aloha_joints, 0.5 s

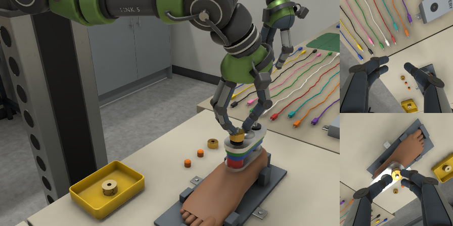R joints -16 21 72 23 -64 138, 613 -31 164, -3 -5 -100, -60 -80 6, 17, tips 0 -17 145, 12 16 147, -12 17 146. L joints 13 4 100 28 -75 134, 536 273 191, 0 0 -100, 84 -54 0, 33, tips 0 25 145, 12 -24 147, -12 -25 147. Torso joints 843. Base. Camera 865 -500 464, -60 65 -47, 75 66 -4
[0.224, 0.066, 1.737, 0.497, -1.303, 2.341, 0.26, 0.000, 0.025, 0.145, 0.012, -0.024, 0.147, -0.012, -0.025, 0.147, -0.281, 0.374, 1.255, 0.408, -1.126, 2.413, 0.13, 0.000, -0.017, 0.145, 0.012, 0.016, 0.147, -0.012, 0.017, 0.146, 0.843, 0.000, 0.000, 0.000]

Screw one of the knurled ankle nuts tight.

[0.224, 0.065, 1.738, 0.497, -1.303, 2.341, 0.26, 0.000, 0.026, 0.145, 0.012, -0.025, 0.147, -0.012, -0.025, 0.147, -0.244, 0.599, 0.894, 0.611, -1.722, 1.232, 0.14, 0.000, -0.017, 0.145, 0.012, 0.017, 0.146, -0.012, 0.017, 0.146, 0.843, 0.000, 0.000, 0.000]
